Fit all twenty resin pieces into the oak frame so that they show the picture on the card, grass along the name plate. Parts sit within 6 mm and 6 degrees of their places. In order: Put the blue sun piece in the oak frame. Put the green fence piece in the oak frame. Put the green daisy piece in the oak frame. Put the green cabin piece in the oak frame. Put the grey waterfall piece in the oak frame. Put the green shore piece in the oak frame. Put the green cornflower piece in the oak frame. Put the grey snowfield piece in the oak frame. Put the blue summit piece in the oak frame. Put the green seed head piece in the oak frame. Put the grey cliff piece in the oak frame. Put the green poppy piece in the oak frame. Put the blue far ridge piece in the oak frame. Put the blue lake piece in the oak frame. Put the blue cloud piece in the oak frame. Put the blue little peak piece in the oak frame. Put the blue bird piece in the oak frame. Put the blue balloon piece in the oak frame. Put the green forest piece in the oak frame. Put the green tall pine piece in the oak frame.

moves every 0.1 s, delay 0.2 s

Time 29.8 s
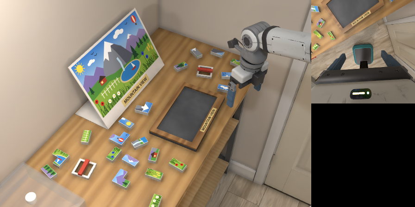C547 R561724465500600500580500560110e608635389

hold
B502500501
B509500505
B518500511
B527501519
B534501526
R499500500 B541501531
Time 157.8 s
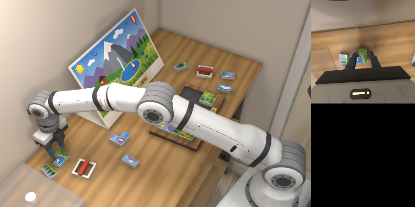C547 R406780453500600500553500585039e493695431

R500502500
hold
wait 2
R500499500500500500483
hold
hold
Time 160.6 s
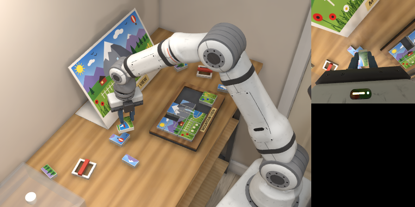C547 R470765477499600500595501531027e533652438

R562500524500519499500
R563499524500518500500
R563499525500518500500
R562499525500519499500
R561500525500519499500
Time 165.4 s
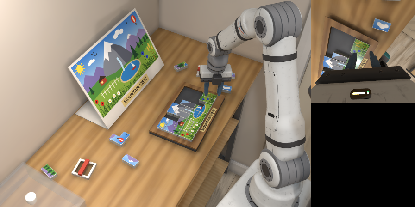C547 R547770515499600500599501511039e568645452

R511500522500465499500
R511500522500465500500
R512500521500466500500
R511500520501466500500
R509503518501468500500
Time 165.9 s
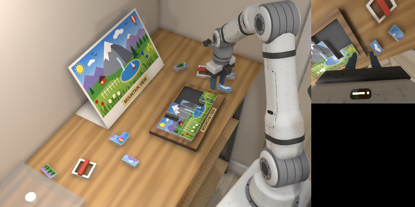C547 R553770527500600499574500568039e570648459

R508508515500473500500
R506513512500479500500
R504513508500486500500
R503510504501492500500
hold
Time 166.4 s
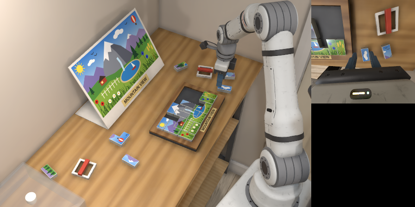C547 R557774535500600500534500594039e571652466

hold
hold
hold
R500505500
R501510501
R501514501
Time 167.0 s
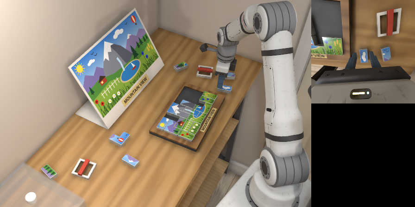C547 R558776535500600501529500596039e571654468

R501514501
R500510500
R500505500
R500502500
hold
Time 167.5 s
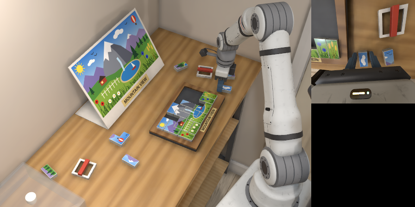C547 R558782536500600500530500596039e571656471

hold
hold
R500500500500500500483
hold
hold
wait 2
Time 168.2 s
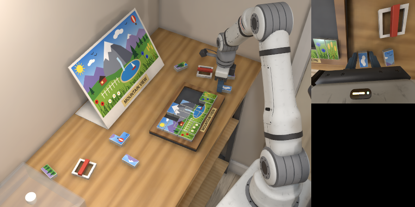C547 R558783536500600500530500596033e571657472

hold
R500496500
R500490499
R499480499500502500500
R497470498499505500500
R492468497499510500500
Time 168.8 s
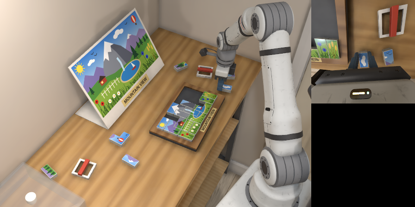C547 R558780536500600500530500595027e571655469

R487473495500517500500
R481483492500523500500
R476493490500529500500
R473499489500533500500
R471500488500535500500
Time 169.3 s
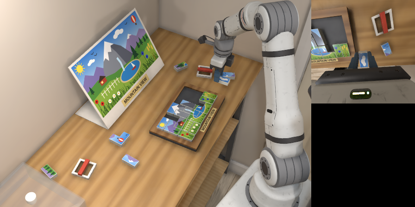C547 R551767533500600500556500583027e569650462

R471500488499535500500
R471500488499535501500
R471500488500535501500
R471499488500535500500
R471499488500535500500
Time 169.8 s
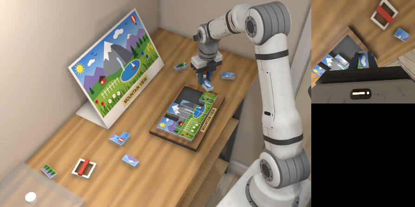C547 R538767528500600500591500541027e564650460

R471500488500535500500
R474501489500532500500
R478503490500529501500
R483507493500523501500
R488512495500517500500
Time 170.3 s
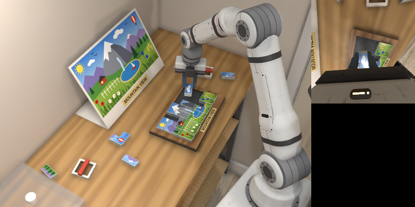C547 R523767521501600500598499480027e557650457

R492514497500510500500
R497511499
R500506500
R500503500
hold
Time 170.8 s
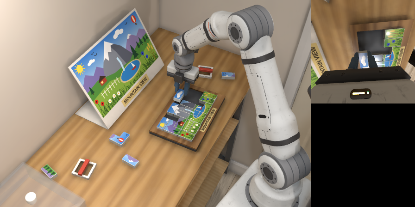C547 R517773519500600500589500455027e553652459

hold
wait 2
R500500500
R500501502
R500503502500501500500
R500505501
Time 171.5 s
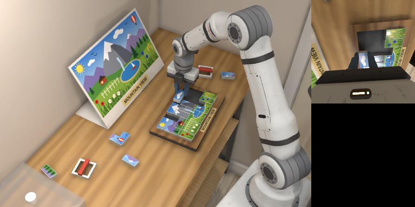C547 R517774519500600500589500455027e553653459

R500506500
R501505498
R501505498
R501505498
R500505500
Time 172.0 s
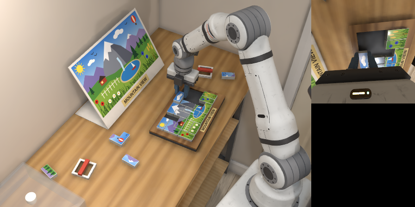C547 R517777519500600500589500454027e552654461

R499504500
R499503501
R500502500
hold
hold
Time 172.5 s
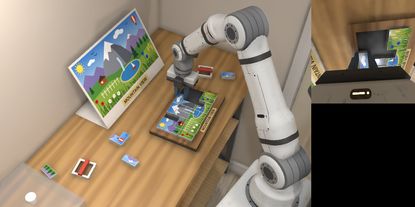C547 R517779519500600500589500454027e551655461

R500500500
hold
hold
R500500500500500500513
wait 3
R500498499
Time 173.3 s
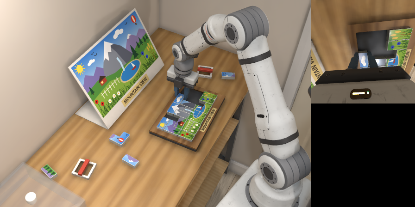C547 R517779519500600500589500454037e551655462

R500492499
R499484497500498500500
R495474493500495500500
R490471486500491500500
R484476478500486500500
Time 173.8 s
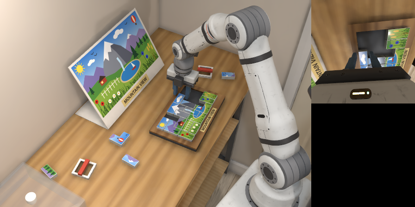C547 R517776519500600500589500455040e552653460

R480486470500482500500
R474494462499478500500
R471498457499476500500
R469500455500474500500
R469500455500474500500
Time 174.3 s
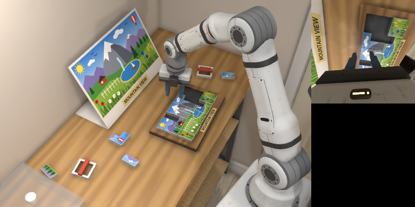C547 R506766504500600500599500485040e551647447

R469500455499475500500
R468500455499475500500
R468500455500475501500
R469500454500474501500
R469500455499474500500
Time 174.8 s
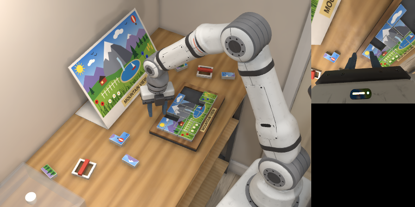C547 R490766480500600500595499531040e545645436

R469501456499475500500
R469505457499476500500
R473510460500477500500
R477518467500480500500
R482521475499484501500
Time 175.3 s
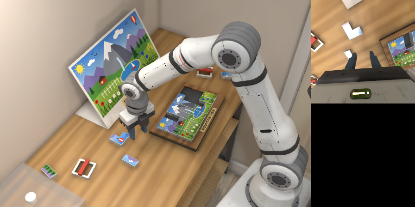C547 R474767457501600500572499570040e536647428

R488518483499489501500
R493511490500494501500
R497505496
hold
hold
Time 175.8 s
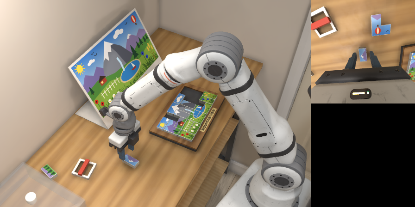C547 R467775447500600500555500583040e530650426

hold
R501505500
R501510501
R500514501
R500514501
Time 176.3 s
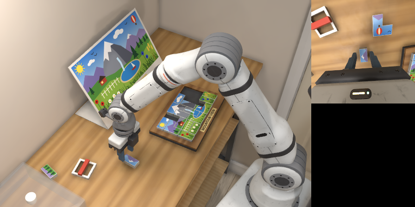C547 R467777447500600500555500584040e528651426

R500510500
R500505500500501500500
R500502500
hold
hold
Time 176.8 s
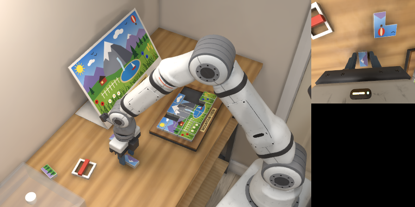C547 R467782447500600500556500583040e526653427

hold
R500500500500500500482
hold
hold
hold
hold
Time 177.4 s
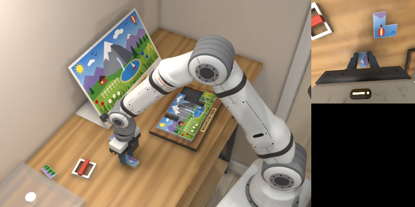C547 R467782447500600500556500583027e526653428

hold
R500497500
R500491500
R502481501
R505470504500502500500
R509465510500506500500
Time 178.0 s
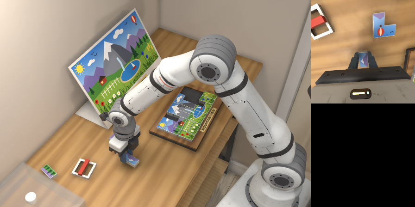C547 R467779447500600500556500583027e528652427

R514467518500511500500
R520476525499515499500
R526487533499519499500
R530495538500521500500
R533498541501523500500
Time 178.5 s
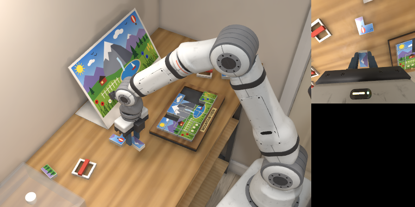C547 R475765458500600499572501569027e540645428

R534499542501523499500
R534500542500523499500
R534500542500523500500
R534500542501523500500
R534500542501523499500
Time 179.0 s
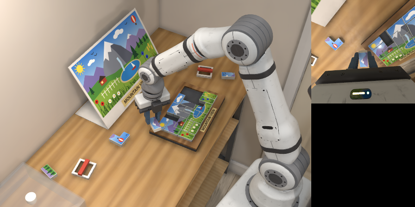C547 R491765477500600499593500538027e546644435

R534500543500523499500
R534500543500523500500
R534499543501523500500
R533500541501522499500
R532501540500522499500
